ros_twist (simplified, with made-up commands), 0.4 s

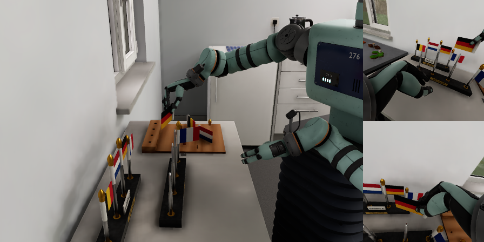R 506 -265 242, 43 33 -84, 61 -80 0, 0, tips 12 31 105, 20 40 105, 5 43 105. L 349 -55 145, 23 -78 -57, -96 -29 0, 13, tips 13 -27 104, 18 -52 106, 4 -52 105. Base. Camera 841 601 589, -37 -85 -38, -92 40 -1

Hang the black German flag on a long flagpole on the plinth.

right_twist: {linear: {x: 0.023, y: 0.103, z: -0.006}, angular: {x: 0.01, y: -0.02, z: -0.06}}
right_gripper: {position: 0.000}
right_thumb: {thumb_x: 0.000, thumb_y: 0.000, thumb_z: 0.000}
right_index: {index_x: 0.000, index_y: 0.000, index_z: 0.000}
right_middle: {middle_x: 0.000, middle_y: 0.000, middle_z: 0.000}
left_twist: {linear: {x: 0.001, y: 0.002, z: 0.000}, angular: {x: 0.00, y: 0.00, z: 0.00}}
left_gripper: {position: 0.013}
left_thumb: {thumb_x: 0.000, thumb_y: 0.000, thumb_z: 0.000}
left_index: {index_x: 0.000, index_y: 0.000, index_z: 0.000}
left_middle: {middle_x: 0.000, middle_y: 0.000, middle_z: 0.000}
cmd_vel: {linear: {x: 0.000, y: 0.000}, angular: {z: 0.000}}
